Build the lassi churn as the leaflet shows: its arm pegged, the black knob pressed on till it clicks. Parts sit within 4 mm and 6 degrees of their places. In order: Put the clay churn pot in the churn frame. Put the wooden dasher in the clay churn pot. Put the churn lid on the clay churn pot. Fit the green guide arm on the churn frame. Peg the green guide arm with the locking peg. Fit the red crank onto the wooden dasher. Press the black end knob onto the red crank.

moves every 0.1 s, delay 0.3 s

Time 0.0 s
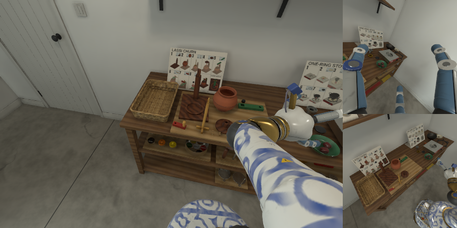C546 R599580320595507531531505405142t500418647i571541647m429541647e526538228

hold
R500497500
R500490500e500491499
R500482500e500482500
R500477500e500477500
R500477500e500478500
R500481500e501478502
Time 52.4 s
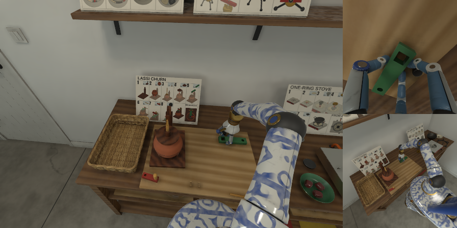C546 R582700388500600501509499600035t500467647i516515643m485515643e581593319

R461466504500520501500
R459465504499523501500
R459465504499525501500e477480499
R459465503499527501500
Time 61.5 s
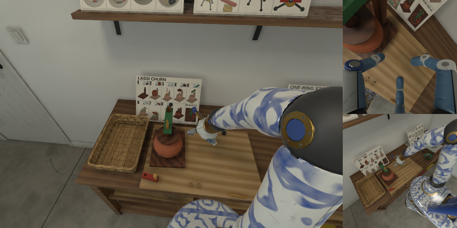C546 R536651360496587549599497513055t500457645i528516635m473515634e544537273

R529520473485490493500t500508496m502499499
R529520473483489494500t500506499
R528521474483488496500t500505500
R528521473484488497500t500499501i499499500e526508513
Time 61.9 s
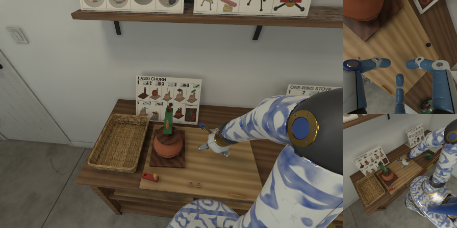C546 R548660348502592539596486526034t500471633i520512633m480511633e545537272

R529521473486488498500t500503500i500499500e527509511
R529521473488488499500e526510510
R528522473490488499500e525511508
R528522473492488500500
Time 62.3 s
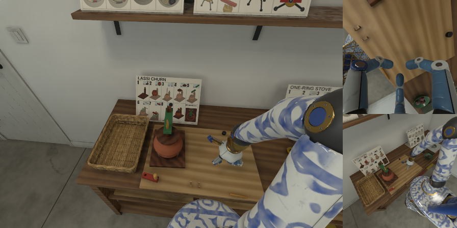C546 R560669335502598518589490545030t500475633i519511633m481511632e555540277

R528522473494488500500i500501500
R528521473496489500500
R527520473497490500500
R526519474498492500500
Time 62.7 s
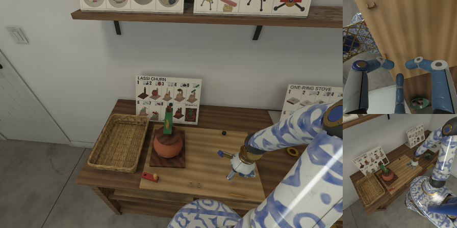C546 R572679324500600505579497562028t500478633i519510633m481511632e566544280

R522517478499493499500
R518514482500495499500
R513509487500497499500
R509506491500498500500
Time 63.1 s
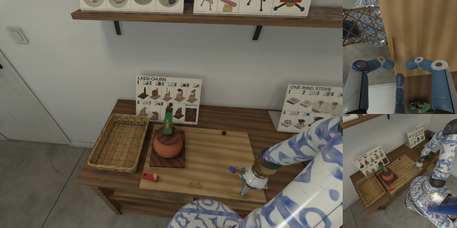C546 R583687312500600501570499572028t500478633i519511633m481511632e576549280

R505503496
hold
hold
hold
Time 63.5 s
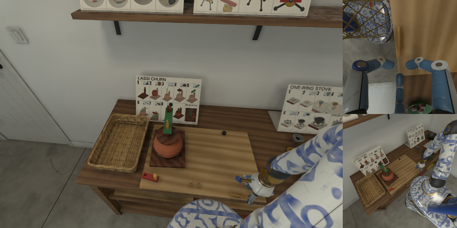C546 R588691307500600502566499575028t500478633i519511633m481511632e581551280

R497510500499500500500
R496521501
R496526502
R498524500
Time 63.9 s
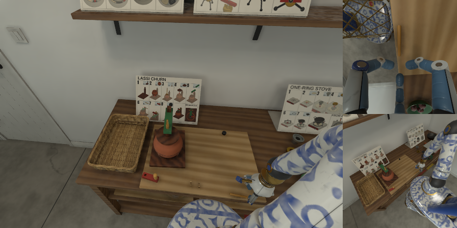C546 R589692307500600501566499575028t500478633i519511633m481511632e581551280

R499519499
R500513500
R500506500
R500502500
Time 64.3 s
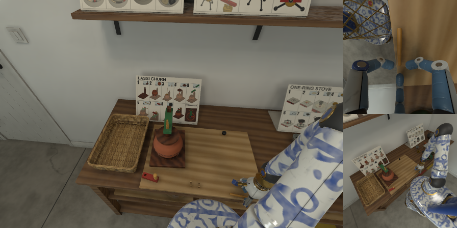C546 R587701307500600500566500575028t500478633i519511633m481511632e582558291

hold
hold
Rt500503500i498498500m502499500
R500501500499499500500t500508500i496497500m507496500
